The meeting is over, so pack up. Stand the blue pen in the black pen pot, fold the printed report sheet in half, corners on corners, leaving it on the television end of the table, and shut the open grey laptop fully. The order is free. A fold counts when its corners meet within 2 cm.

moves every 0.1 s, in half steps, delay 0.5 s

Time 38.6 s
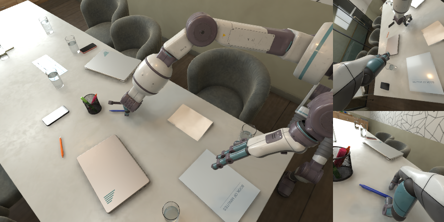C552 R432741443474597501506500600013t524535633i526582635m509554593e529616440 L561653309509594468596483479035t572372591i537323620m507311626e672617254

R500512502
R500512502
R500500500
hold
hold
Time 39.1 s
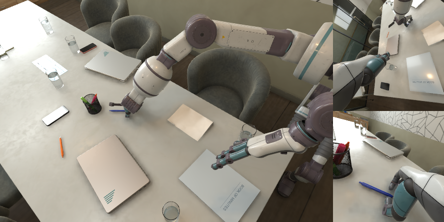C552 R432744443474597501506500600013t524535633i526582635m509554593e529618439 L561653309509594468596483479035t572372591i537323620m507311626e672617254

hold
hold
hold
Rt500501500i500499500
Rt499504500i500495500
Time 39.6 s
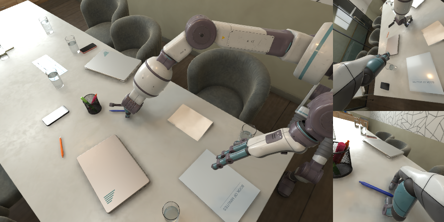C552 R432744443474597501505500600013t524535633i526582635m509554593e528619439 L561653309509594468596483479035t572372591i537323620m507311626e672617254

Rt500504500
Ri501495500
Rt500502500i501495500
Ri501495500
Rt500502500i500495500
Rt500503500i500495500
Rt500504500i500495500
Rt500504500i501495500
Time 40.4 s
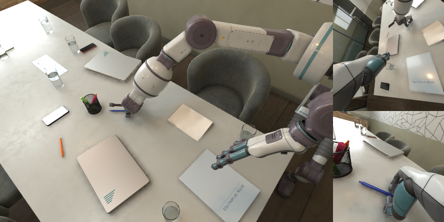C552 R432744443474597501505500600007t524538633i526577635m509554593e528619439 L561653309509594468596483479035t572372591i537323620m507311626e672617254

Rt500504500i501495500
R500502502t500499500i500499499
Rt500501499i500498498m500500498
Rt500502499m500499496
Rt500504499i500497499
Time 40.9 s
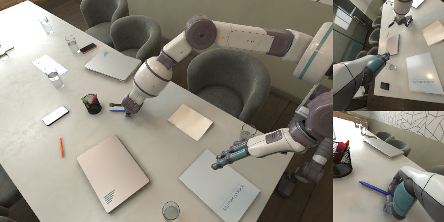C552 R432744443474597501505500600000t524542633i527570635m509554593e528619439 L561653309509594468596483479035t572372591i537323620m507311626e672617254

Rm500500496
Rm500500496
Rm500500496
Rm500500496
R500500500m500500496
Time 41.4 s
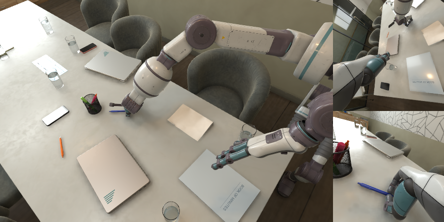C552 R432744443474597501505500600000t524543633i528567635m509554591e528619439 L561653309509594468596483479035t572372591i537323620m507311626e672617254

R500490500
R498476500t501504499i501497499m500501497
R494460501506496497500
R488448502511488494500t500502499m500501499
R474434501525474489500m500500502
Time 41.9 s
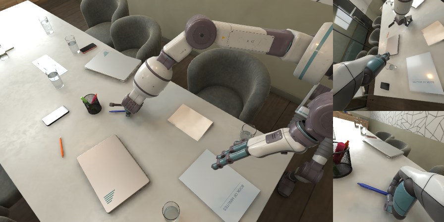C552 R432744443474597501506500600000t524543633i528567635m509554585e528619439 L561653309509594468596483479035t572372591i537323620m507311626e672617254

R464424503536462483500m500500503
R458416503542456480500i500498499
R456416506544454480500e506472451
R458418505544454480500t501503499i500497499e506472455
R460418503544454482500m500500499e506476483
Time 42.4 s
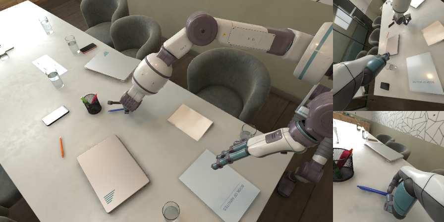C552 R431737444476597504502497600000t524544633i528567636m509555581e529614440 L561653309509594468596483479035t572372591i537323620m507311626e672617254

R460420505544454482500t501504499i501496498e508474501
R461424507544454482500m500500498e508478515
R459428507542454482500m500500498e507476511
R459436509542454482500e508478513
R455440508542454482500e507482519
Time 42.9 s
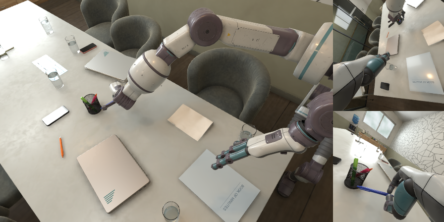C552 R422718446485595528467469589000t524544633i528567636m509555584e531608430 L561653309510594468596483479035t572372591i537323620m507311626e672617254

R455452510542454482500
R451462514542454480500
R451468514542452480500e504492516
R449476515542452480500e502502532
R448482517542452482500
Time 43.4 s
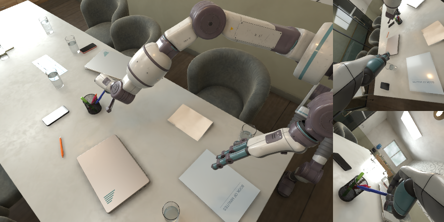C552 R411696449482579558427449546000t524544633i528567636m509555582e533602432 L561653309509594468596483479035t572372591i537323620m507311626e672617254

R446486519542452482500
R448490519540452481500
R450494519540454481500
R452498518538456481500
R458508518532462484500
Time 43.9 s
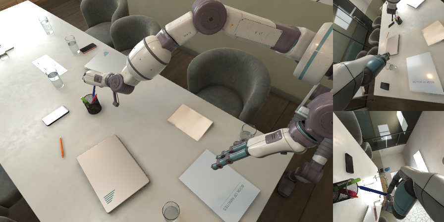C552 R398684453466557575410456493000t525544633i528567636m509555581e533600436 L561653309509594468596483479035t572372591i537323620m507311626e672618254

R464518517523470489500e491536525
R477518511511482494500e492528515
Re497512510
hold
Rt501503499i500497499m500500501
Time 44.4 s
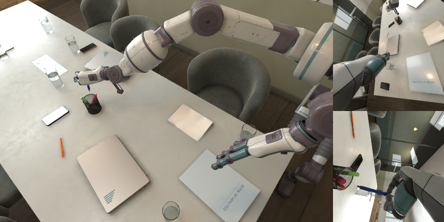C552 R383680457443535574418483446000t525544633i528567636m509555581e533603439 L561653309509594468596483479035t572372591i537323620m507311626e672617254

Rm500500502
R499512494496500497500m500500503
R501524490493500493500
R502534486491500491500
R502538486489500491500
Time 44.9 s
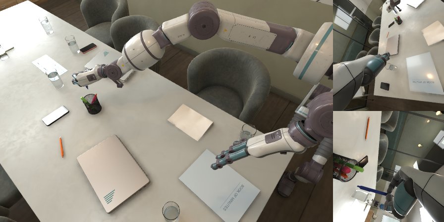C552 R378683459435530570426494434000t525544633i528567636m509555581e531608442 L561653309509594468596483479035t572372591i537323620m507311626e672617254

R503546494
R502550502
R501556506
R501554506
R501552506
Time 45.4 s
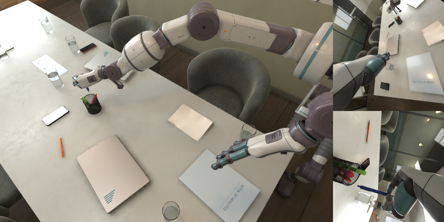C552 R378687457436536568425494434000t525544634i528567636m509555584e531610442 L561653309509594468596483479035t572372591i537323620m507311626e672617254

R500546502
R500538500
R502530500
R502518500e498512496
Re499504496
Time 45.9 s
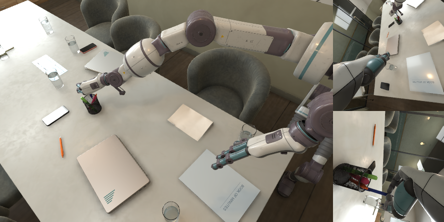C552 R379700457438539568425494434000t525544634i528567636m509555584e529618443 L561653309509594468596483479035t572372591i537323620m507311626e672617254

R500500498
hold
hold
R500506502
R500510500
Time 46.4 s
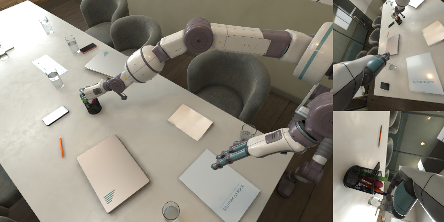C552 R379709457437539567425494434000t525544634i528567636m509555584e528625443 L561653309509594468596483479035t572372591i537323620m507311626e672617254

R500512500
R500510500
R500512500
R500512500
R500512500
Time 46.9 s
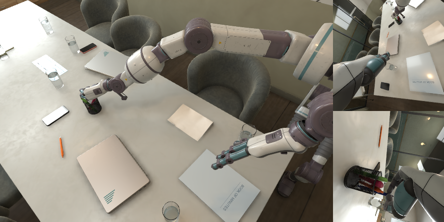C552 R379709457437539567425493434000t525544634i528567636m509555584e528625443 L561653309509594468596483479035t572372591i537323620m507311626e672618254

R500512500
R500512500
R500510500
R500506500
R500500500
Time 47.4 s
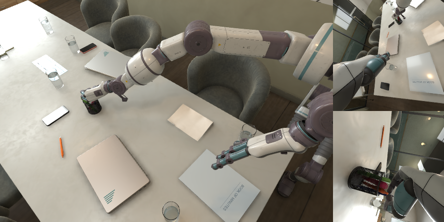C552 R379712457437539567425494434000t525544634i528567636m509555584e527628443 L561653309509594468596483479035t572372591i537323620m507311626e672618254

hold
hold
hold
hold
hold
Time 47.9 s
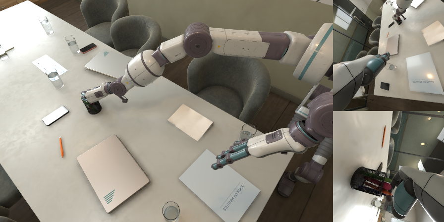C552 R379714457437539567425493434000t525544634i528567636m509555584e527630442 L561653309509594468596483479035t572372591i537323620m507311626e672618254

Rt500502499i500498498m500500501
Rt500501499i500499499
Rt500499500i500501500m500500499
Rm500500499
Rt500499500i500501500
Rt500498500i500502500m500500501
Rt500495500i499508500m500500505
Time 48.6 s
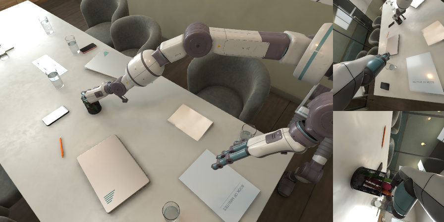C552 R379714457437539567425493434000t525544634i528567636m509555584e527630443 L561653309509594468596483479035t572372591i537323620m507311626e672618254

Rt500492500i499510500m500500506
Rt500492500i499510499m500500506
Rt500496500i499507499m500500504
Rt499500500
Rt500502500i500501500m500500502
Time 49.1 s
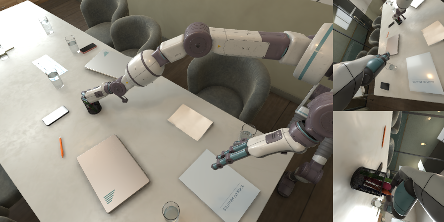C552 R379714457437539567425493434000t525543634i528568636m509555584e527630443 L561653309509594468596483479035t572372591i537323620m507311626e672618254

R500498500
R504486498i500499500
R509470495
R517454490
R524446487
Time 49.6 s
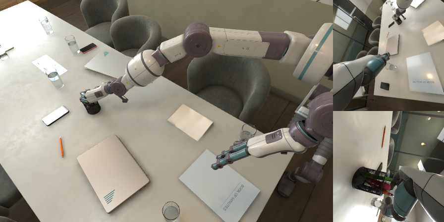C552 R379714457437539567425493434012t524535634i526580635m509554592e527630443 L561653309509594468596483479035t572372591i537323620m507311626e672618254

R539436477e517410492
R556430468t500499500i500502500e524392487
R571428458t499495500i499505500
R581436457t500492501i499508500 L502500500
R577448460t500489501i499510500e537408489
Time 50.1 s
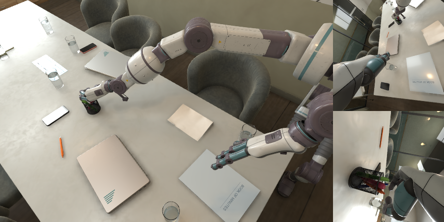C552 R381709456437539567425493434010t524536634i526580635m509554593e528623444 L561653309510594468596483479035t572372591i537323620m507311626e672618254

R564462467t499489504i498511504e532426482
R539478477t497489509i497510509
R517490488i498505507
Rt497496505i499504505
R498502502
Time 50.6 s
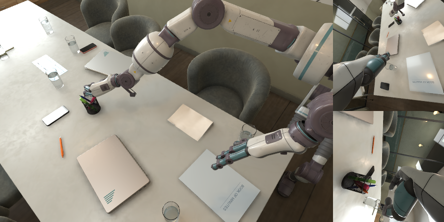C552 R396692447436539566426493433016t524532634i525584635m509555593e535598446 L561653309510594468596483479035t572372591i537323620m507311626e672618254

hold
Rt501500500
Rt502500500
hold
hold
